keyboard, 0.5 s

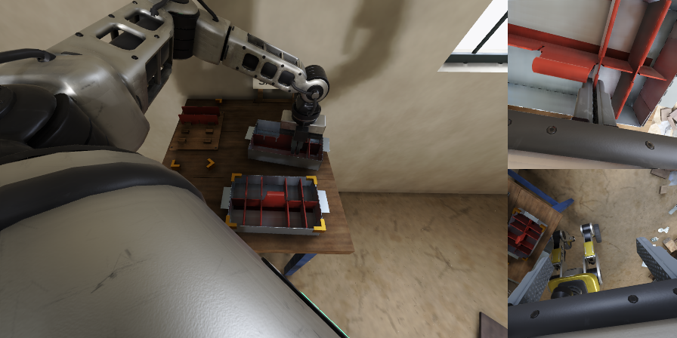R 354 5 7, 0 100 0, 74 0 -67, 110. L 128 427 388, 0 100 0, 98 0 -21, 3. Base. Head 42 54. Camera 464, 0 81 59, 100 0 0

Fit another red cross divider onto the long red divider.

L> w1 z19
